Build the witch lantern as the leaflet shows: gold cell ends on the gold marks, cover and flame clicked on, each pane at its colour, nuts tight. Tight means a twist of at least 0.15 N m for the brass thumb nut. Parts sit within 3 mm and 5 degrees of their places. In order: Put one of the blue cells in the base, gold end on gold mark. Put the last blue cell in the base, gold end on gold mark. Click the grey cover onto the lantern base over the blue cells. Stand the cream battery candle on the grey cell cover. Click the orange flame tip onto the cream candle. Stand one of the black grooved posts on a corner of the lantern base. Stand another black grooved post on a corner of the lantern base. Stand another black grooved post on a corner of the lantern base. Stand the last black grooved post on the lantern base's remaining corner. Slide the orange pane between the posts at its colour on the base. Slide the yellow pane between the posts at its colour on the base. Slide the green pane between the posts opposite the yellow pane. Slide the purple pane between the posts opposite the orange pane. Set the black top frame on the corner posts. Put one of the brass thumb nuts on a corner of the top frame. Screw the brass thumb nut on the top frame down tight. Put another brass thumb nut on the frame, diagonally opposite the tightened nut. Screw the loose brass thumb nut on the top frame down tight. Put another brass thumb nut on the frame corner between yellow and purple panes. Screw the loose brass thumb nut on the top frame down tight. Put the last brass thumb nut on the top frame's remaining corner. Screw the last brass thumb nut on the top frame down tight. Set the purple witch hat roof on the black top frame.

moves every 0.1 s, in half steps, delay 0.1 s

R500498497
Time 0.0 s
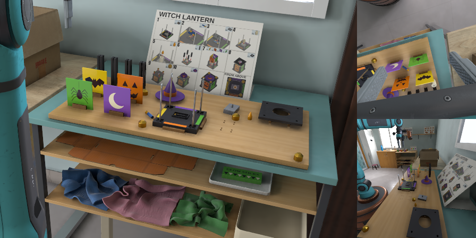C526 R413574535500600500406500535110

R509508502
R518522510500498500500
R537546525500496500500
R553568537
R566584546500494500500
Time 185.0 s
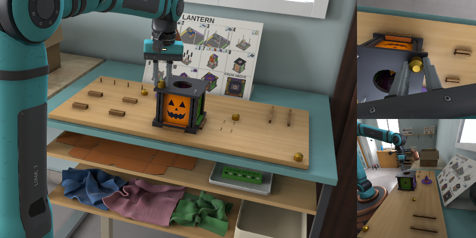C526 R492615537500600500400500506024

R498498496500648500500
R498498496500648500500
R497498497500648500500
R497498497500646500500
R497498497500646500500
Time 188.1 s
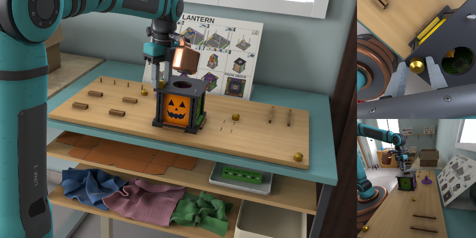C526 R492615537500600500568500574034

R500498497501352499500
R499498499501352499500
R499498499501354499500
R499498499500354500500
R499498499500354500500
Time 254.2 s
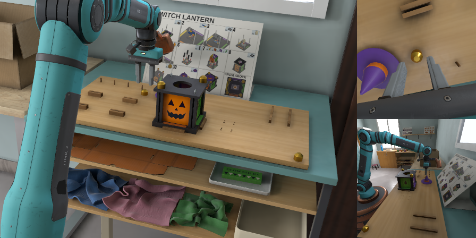C526 R478637595501600500406501533037

R500540497500464500500
R500546497
R500542497
R501530499
R501518499
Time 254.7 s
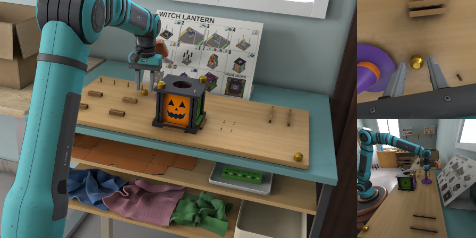C526 R478644595501600500401501516037

hold
R499502499
hold
hold
hold
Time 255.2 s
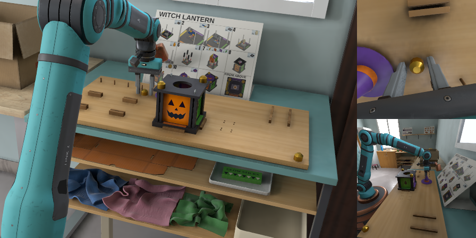C526 R478647595501600500401501516037

R501496499500500500463
hold
hold
R500498497
hold
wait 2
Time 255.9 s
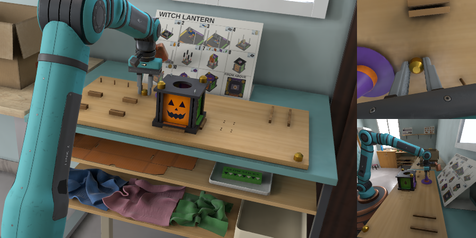C526 R478647595501600500401501516024

R501474496500496500500
R505448491500490500500
R514412475500472500500
R528392458500452500500
R538384440500430500500
R546390428499414501500
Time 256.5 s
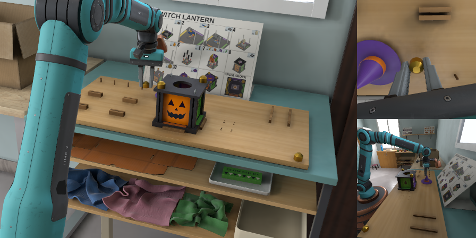C526 R479636592501600500400501504024

R551398420499404501500
R555404415499398501500
R558410412500394500500
R561416409499392499500
R559434411499392499500
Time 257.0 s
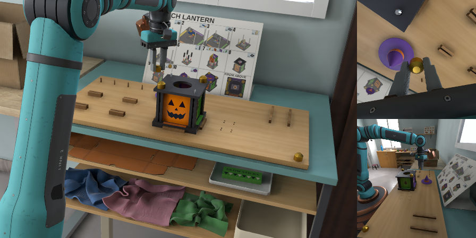C526 R490616577500600500418500442024

R555456415497398500500
R541488437497424500500
R525514461497454500500
R510520482499480499500
R501514493500492500500
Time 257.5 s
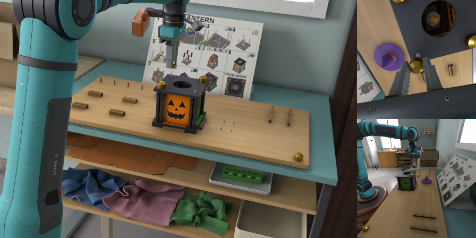C526 R500609563500600500468500405024

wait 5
R499498499
hold
hold
R499504499
R499510499
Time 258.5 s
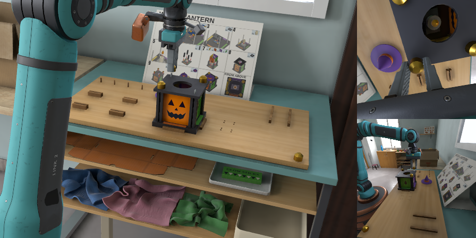C526 R500611562500600500471500404024

R499516499
R499516499
R499516499
R499514499
hold
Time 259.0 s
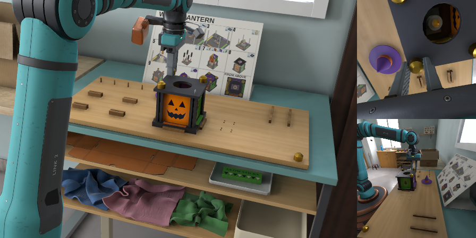C526 R500614562500600500471500404024

hold
R499502499
hold
hold
R499502499500546500500
R499502499500592500500
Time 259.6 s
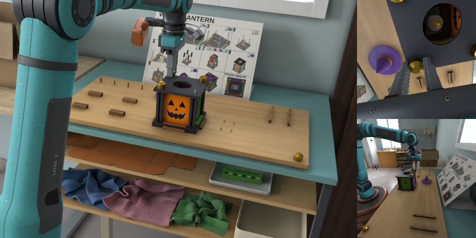C526 R500615562500600500471500404024

R499502499500632500500
R499502499501644499500
R499502499501650499500
R499502499501650499500
R499502499501650499500
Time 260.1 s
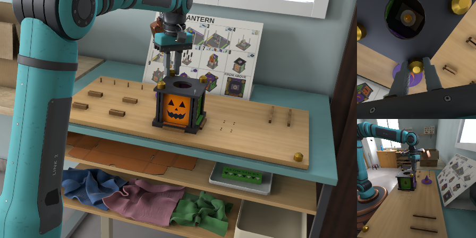C526 R500615562500600500407500463024

R499502499501650499500
R499502499501650499500
R499502499501650499500
R499502499501650499500
R499502499500650500500
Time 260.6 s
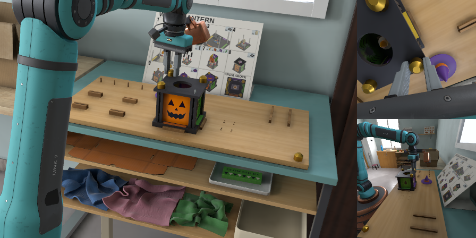C526 R500615562500600500421500561024

R499502499500652500500
R499502499500652500500
R499502499500650500500
R499502499500650500500
R499502499500650500500
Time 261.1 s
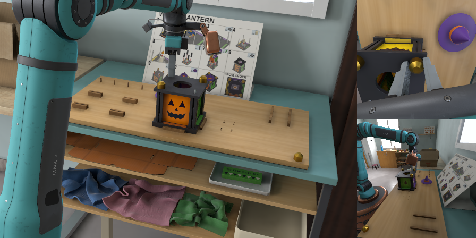C526 R500615562500600500514500599024

R499502499500650500500
R499502499500650500500
R499502499500650500500
R499502499500652500500
R499502499500644500500
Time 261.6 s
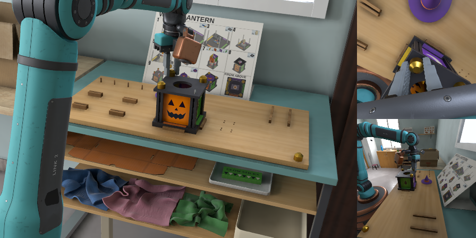C526 R500615562500600500592500538024

R499502499500604500500
R499502499500558500500
hold
hold
hold
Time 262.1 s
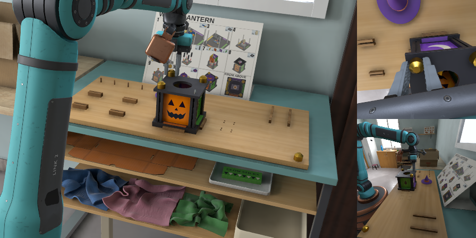C526 R500615562500600500599500483024

hold
R499498499
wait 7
R499498499500500500510
hold
hold
hold
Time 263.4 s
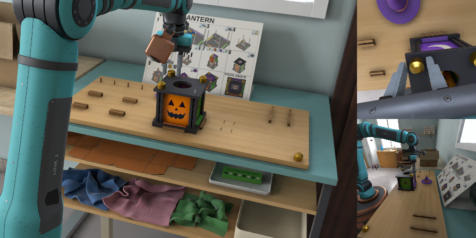C526 R500615562500600500599500483034

R500496497500490500500
R500498497500452500500
R499500499500408500500
R499502499500374500500
R499500499500358500500
R499498499500354500500
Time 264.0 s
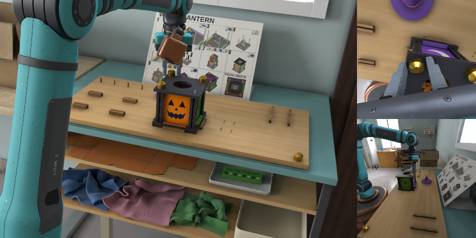C526 R500615562500600500598500522034

R499496499500352500500
R499496499500352500500
R499498499500354500500
R499498499501354499500
R500498497501354499500
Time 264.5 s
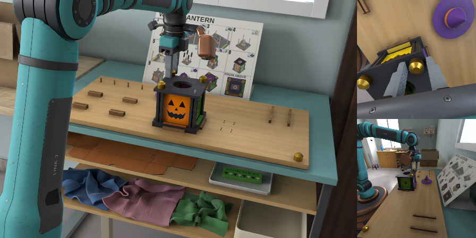C526 R500615562500600499532501595034

R500496497500354500500
R500496497500354500500
R499496499500352500500
R499496499500352500500
R499496499500352500500
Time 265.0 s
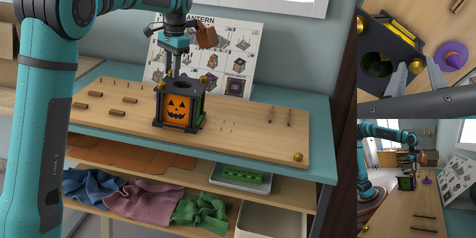C526 R500615562501600499435501576034

R499496499500354500500
R500498497499354501500
R500496497499354501500
R501498499499354501500
R500496500499354501500
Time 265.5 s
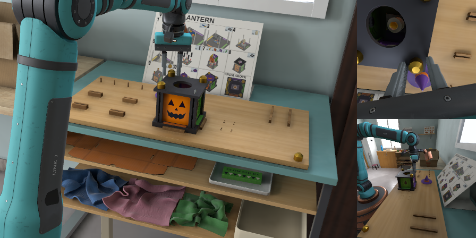C526 R500615562501600499401501484034

R499498499499354501500
R499496499499354501500
R499496499499352501500
R500496497499352501500
R500498497499354501500
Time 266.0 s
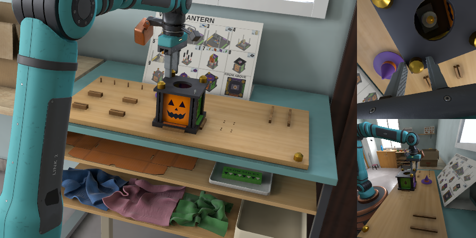C526 R500615562501600500463500407034

R500498497499354501500
R499498499499354501500
R499496499499364501500
R499496499500404500500
R500496500500448500500
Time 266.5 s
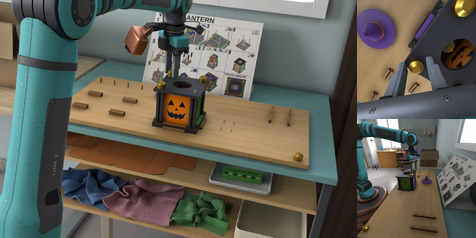C526 R500615562500600500560500420034

hold
R499498499
R499498499
R499498499500500500466
hold
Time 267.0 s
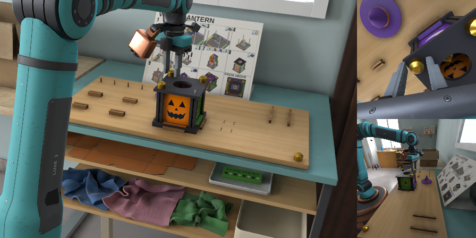C526 R500615562500600500576500435034

hold
R499498499
hold
R499498499500528500500
R499498499500572500500
R499498499500614500500
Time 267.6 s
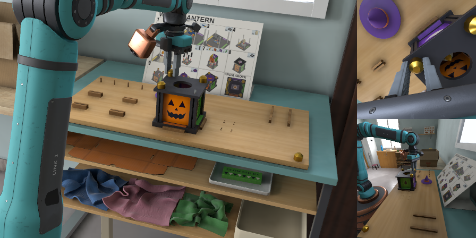C526 R500615562500600500572500431024

R499498499501636499500
R499498499501644499500
R499498499501646499500
R499498499501646499500
R499498499501646499500
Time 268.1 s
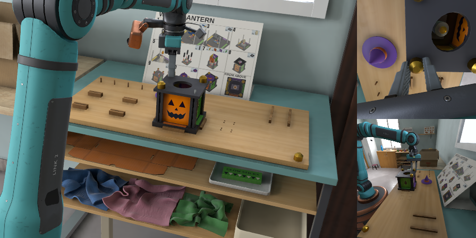C526 R500615562501600499486500401024

R499498499501648499500
R499498499501648499500
R499498499501648499500
R499498499501646499500
R499498499501646499500
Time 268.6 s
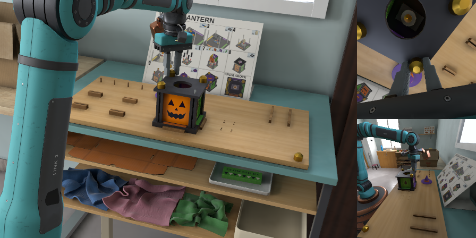C526 R500615562500600499408500461024

R499498499503646497500
R499498499503646497500
R499498499501646499500
R499498499500646497500
R499498499499648499500
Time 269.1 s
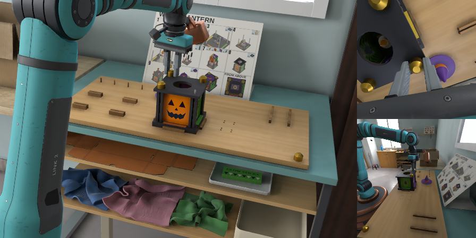C526 R500615562500600500419500558024

R499498499500648497500
R499498499500648500500
R499498499500646500500
R499498499500646500500
R499498499500646500500
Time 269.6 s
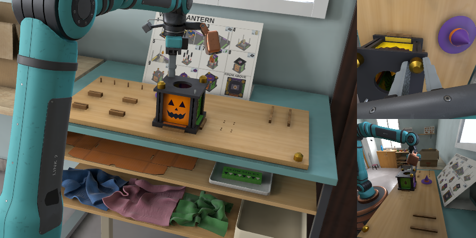C526 R500615562500600500509500600024

R499498499500646500500
R499498499500648500500
R499498499500648500500
R499498499500648500500
R499498499501646499500
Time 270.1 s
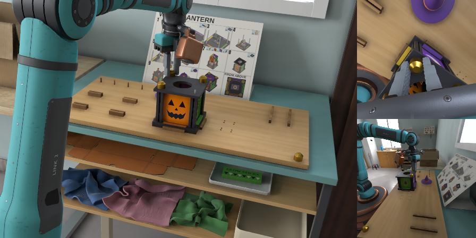C526 R500615562500600500590500544024

R499498499501618499500
R499498499500574500500
hold
R499498499500510500500
hold
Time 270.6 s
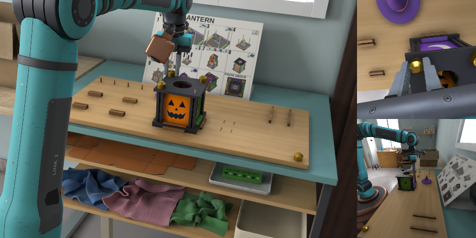C526 R500615562501600500598499483024

hold
R499498499500500500510
hold
hold
hold
R500496497500490500500
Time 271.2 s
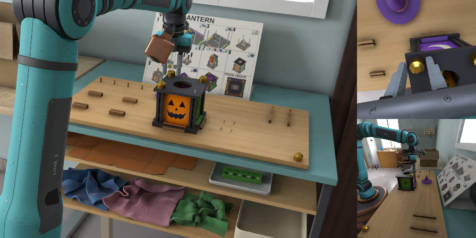C526 R500615562500600500598499482034

R500496497500450500500
R499496499500406500500
R499498499500372500500
R499498499500358500500
R499498499500354500500
